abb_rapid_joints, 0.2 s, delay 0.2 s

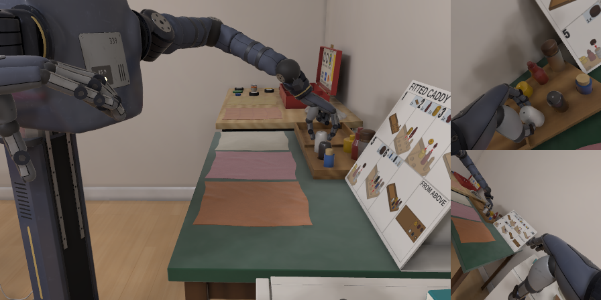R joints 87 114 -85 123 151 -50 -68, 359 -341 1032, 29 41 -87, 50 71 50, 96, tips 15 -12 123, 21 106 124, 4 106 125, -13 107 122, -28 104 102. L joints 38 92 -60 107 52 -43 58, 465 522 827, 0 0 -100, -93 -38 0, 31, tips 14 -22 124, 24 -68 125, 7 -68 125, -10 -43 56, -22 -42 51. Torso joints 636. Base. Camera 715 -664 1150, -42 86 -29, 90 43 -3
T_ROB_R: MoveAbsJ [86.7,113.9,-85.2,123.2,150.7,-50.4,-68.3], vmax, fine, tool0;
T_ROB_R: g_MoveTo 96.0;
T_ROB_R: Set_thumb [15.0,-12.0,123.1];
T_ROB_R: Set_index [21.1,105.7,124.2];
T_ROB_R: Set_middle [4.0,106.3,125.3];
T_ROB_R: Set_ring [-12.5,106.7,121.6];
T_ROB_R: Set_little [-28.1,104.4,102.2];
T_ROB_L: MoveAbsJ [37.6,92.3,-59.8,106.7,51.7,-42.6,57.8], vmax, fine, tool0;
T_ROB_L: g_MoveTo 31.2;
T_ROB_L: Set_thumb [14.0,-21.9,124.2];
T_ROB_L: Set_index [24.0,-68.1,125.4];
T_ROB_L: Set_middle [7.0,-68.2,125.3];
T_ROB_L: Set_ring [-9.9,-43.4,55.7];
T_ROB_L: Set_little [-21.7,-42.1,50.6];
Set_torso [635.7];
Set_base [0.0,0.0,0.0];

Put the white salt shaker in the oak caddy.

T_ROB_R: MoveAbsJ [86.7,113.9,-85.2,123.2,150.7,-50.4,-68.4], vmax, fine, tool0;
T_ROB_L: MoveAbsJ [37.0,91.7,-60.4,106.3,50.2,-41.8,58.9], vmax, fine, tool0;
T_ROB_L: g_MoveTo 16.6;
T_ROB_L: Set_thumb [17.0,-36.9,121.2];
T_ROB_L: Set_index [22.7,-60.4,123.5];
T_ROB_L: Set_middle [6.0,-61.9,123.2];
T_ROB_L: Set_ring [-10.0,-43.7,55.5];
T_ROB_L: Set_little [-21.0,-41.3,51.2];
Set_base [0.0,0.1,0.0];
